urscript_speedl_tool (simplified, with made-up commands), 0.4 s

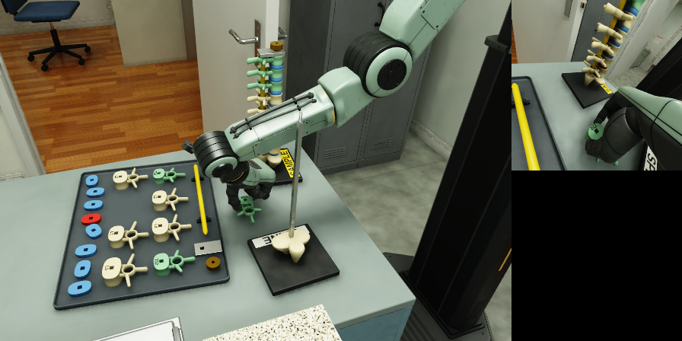R -23 655 750, -11 99 13, 73 -1 69, 18, tips 19 30 148, 20 81 150, 9 54 75, -14 52 67. Base. Camera 686, 0 60 80, 100 0 0

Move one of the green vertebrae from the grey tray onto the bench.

speedl(in_tool([-0.003, 0.000, 0.017, 0.00, 0.00, 0.00]), a=5)
rq_move(247)
set_thumb([0.000, 0.000, 0.000])
set_index([0.000, 0.000, 0.000])
set_middle([0.000, 0.000, 0.000])
set_ring([0.000, 0.000, 0.000])
set_base([0.000, 0.000, 0.000])
